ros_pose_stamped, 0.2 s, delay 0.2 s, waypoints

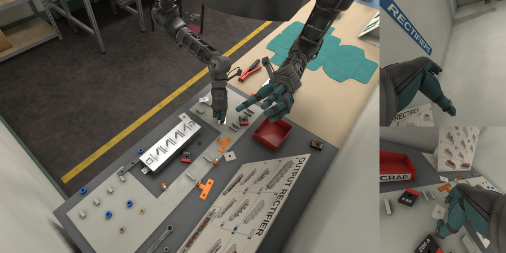R 206 11 23, -2 11 -99, 97 22 1, 31, tips 15 15 108, 16 79 109, 6 44 74, -10 40 66. L 460 93 394, 77 -62 -15, -50 -44 -75, 96, tips 15 12 123, 21 -106 124, 4 -106 125, -13 -107 122. Base. Camera 843 51 805, -56 -16 -81, -31 95 3
right_pose: {position: {x: 0.2057, y: 0.0112, z: 0.0228}, orientation: {x: -0.622, y: -0.781, z: -0.037, w: 0.043}}
right_gripper: {position: 0.0314}
right_thumb: {thumb_x: 0.0154, thumb_y: 0.0151, thumb_z: 0.1084}
right_index: {index_x: 0.0157, index_y: 0.0792, index_z: 0.1087}
right_middle: {middle_x: 0.0061, middle_y: 0.0437, middle_z: 0.0740}
right_ring: {ring_x: -0.0099, ring_y: 0.0402, ring_z: 0.0659}
left_pose: {position: {x: 0.4596, y: 0.0926, z: 0.3945}, orientation: {x: -0.548, y: 0.525, z: -0.648, w: 0.059}}
left_gripper: {position: 0.0960}
left_thumb: {thumb_x: 0.0150, thumb_y: 0.0120, thumb_z: 0.1231}
left_index: {index_x: 0.0211, index_y: -0.1057, index_z: 0.1242}
left_middle: {middle_x: 0.0040, middle_y: -0.1062, middle_z: 0.1253}
left_ring: {ring_x: -0.0126, ring_y: -0.1069, ring_z: 0.1215}
base: {forward: 0.0000, left: 0.0000, turn_left: 0.000}

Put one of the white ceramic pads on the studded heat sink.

right_pose: {position: {x: 0.2077, y: 0.0110, z: 0.0179}, orientation: {x: -0.632, y: -0.773, z: -0.039, w: 0.042}}
right_gripper: {position: 0.0310}
right_thumb: {thumb_x: 0.0153, thumb_y: 0.0148, thumb_z: 0.1084}
right_index: {index_x: 0.0152, index_y: 0.0793, index_z: 0.1088}
right_middle: {middle_x: 0.0061, middle_y: 0.0437, middle_z: 0.0741}
right_ring: {ring_x: -0.0099, ring_y: 0.0402, ring_z: 0.0660}
left_pose: {position: {x: 0.4602, y: 0.0929, z: 0.3944}, orientation: {x: -0.547, y: 0.530, z: -0.645, w: 0.056}}
base: {forward: -0.0006, left: 0.0002, turn_left: 0.000}
